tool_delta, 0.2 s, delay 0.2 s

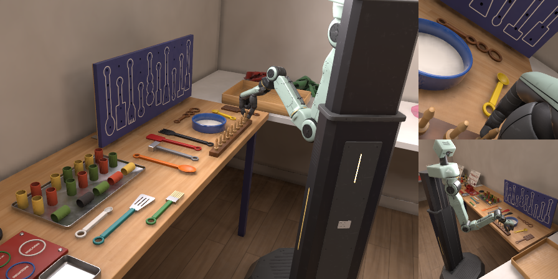R 225 693 1818, 0 100 0, -77 0 64, 0, tips 19 46 148, 22 68 150, 8 53 85, -13 48 76. Base. Camera 744, 2 42 91, 100 -5 0

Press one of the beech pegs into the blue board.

R498504471497501502500t502513496i502487496m500500493r500501495 B500500500
